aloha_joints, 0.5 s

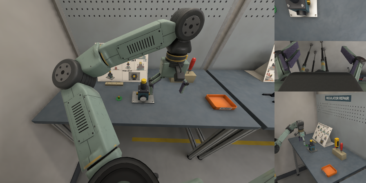R joints -20 110 57 113 57 110 95, 488 -245 193, 0 0 -100, -35 -94 0, 120. Torso joints 587. Base. Camera 235 -27 474, 70 -24 -67, -32 -95 0
[-0.341, 1.928, 0.993, 1.971, 0.987, 1.916, 1.654, 1.00, 0.587, 0.000, 0.000, 0.000]

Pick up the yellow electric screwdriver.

[-0.340, 1.929, 0.994, 1.971, 0.987, 1.914, 1.653, 1.00, 0.598, 0.000, 0.000, 0.000]
